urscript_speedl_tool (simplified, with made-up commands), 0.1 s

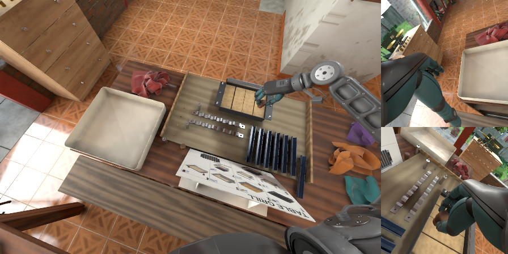R 329 536 336, 0 100 0, -96 0 28, 20, tips 15 28 124, 24 62 125, 6 63 125, -10 43 56. L -528 335 73, 0 100 0, 26 0 -97, 96, tips 15 12 123, 21 -106 124, 4 -106 125, -13 -107 122. Base. Head -15 68. Camera 1561, 0 93 37, 100 0 0

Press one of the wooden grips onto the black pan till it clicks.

right: speedl(in_tool([-0.153, -0.168, 0.021, 0.00, 0.00, 0.00]), a=5)
right: rq_move(242)
right: set_thumb([0.000, 0.000, 0.000])
right: set_index([0.000, 0.000, 0.000])
right: set_middle([0.000, 0.000, 0.000])
right: set_ring([0.000, 0.000, 0.000])
left: speedl(in_tool([0.000, 0.000, 0.000, 0.00, 0.00, 0.00]), a=5)
left: rq_move(0)
left: set_thumb([0.000, 0.000, 0.000])
left: set_index([0.000, 0.000, 0.000])
left: set_middle([0.000, 0.000, 0.000])
left: set_ring([0.000, 0.000, 0.000])
set_base([0.000, 0.000, 0.00])
set_head([0.00, 0.00])
